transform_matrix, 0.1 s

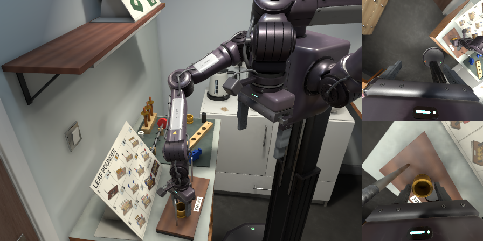R 479 -27 51, 0 0 -100, 30 -95 0, 63. L 432 301 574, 0 0 -100, 0 -100 0, 110. Base. Camera 796 682 930, -36 -77 -52, -89 45 -4
right matrix: 0.954 0.300 0.002 0.479 0.300 -0.954 -0.004 -0.027 0.001 0.005 -1.000 0.051; gripper: 0.063
left matrix: 1.000 0.000 -0.002 0.432 0.000 -1.000 -0.002 0.301 -0.002 0.002 -1.000 0.574; gripper: 0.110
base: 0.000 0.000 0.000

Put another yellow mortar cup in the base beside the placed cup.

right matrix: 0.954 0.300 0.001 0.478 0.300 -0.954 -0.005 -0.027 -0.001 0.005 -1.000 0.063; gripper: 0.073
